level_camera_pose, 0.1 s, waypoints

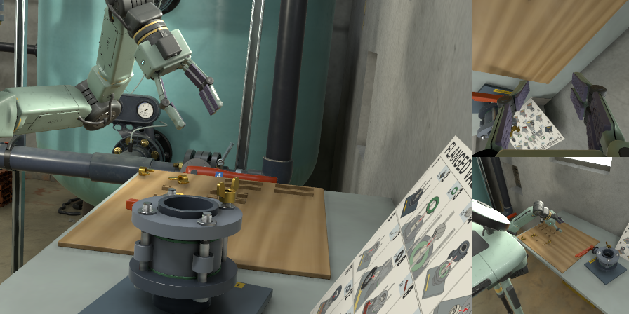R -60 160 1147, 57 79 -23, 76 -39 52, 65. Base. Camera 376, 2 20 98, 100 -8 0
R485540537557579477576461552065 B500500500

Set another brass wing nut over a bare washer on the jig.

R484543545551584481568474569065
